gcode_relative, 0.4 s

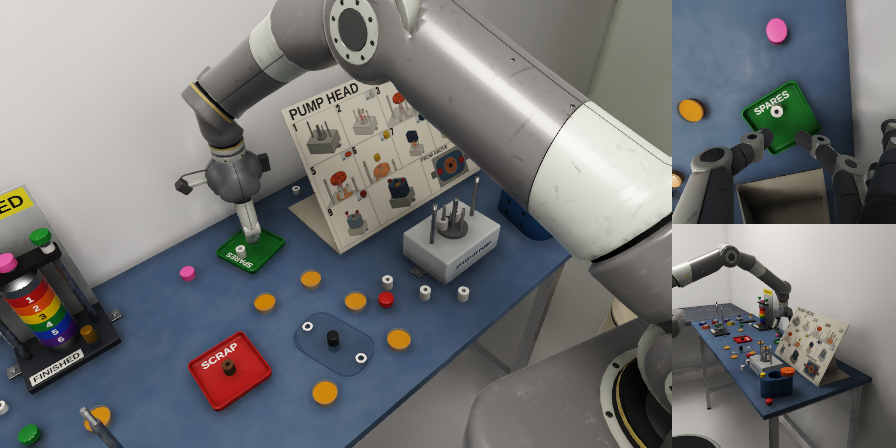R 719 268 67, 4 0 -100, 100 0 4, 28, tips 0 -26 176, 30 122 159, 0 25 178, -30 125 157. Base. Camera -13 329 703, 70 -23 -68, -37 -92 -7

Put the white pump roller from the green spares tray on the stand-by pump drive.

G91 G1 X-4.4 Y9.2 Z5.4 A0.0 B-0.1 C8.0 S27.8
M100 (index) 0.0 1.1 -0.9
